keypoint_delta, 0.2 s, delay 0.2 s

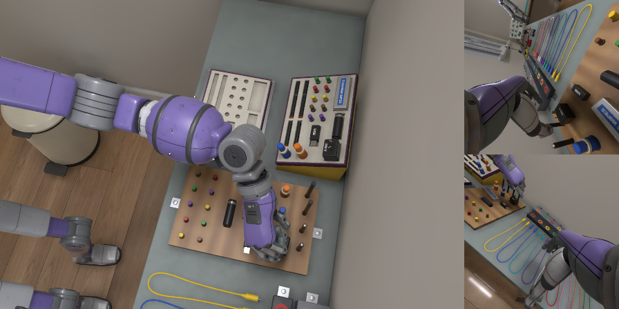R -215 785 -58, -10 99 0, 99 10 -7, 96, tips 15 -12 123, 21 106 124, 4 106 125, -13 107 122. L 82 837 154, 59 79 -17, 28 0 96, 32, tips 15 -14 125, 15 -79 125, 6 -44 75, -10 -40 66. Base. Camera 914, -1 93 37, 100 2 0

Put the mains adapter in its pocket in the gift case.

R500500500 L500517501498499495501499504t500500500i500500500m500501499r500500500 B500500500
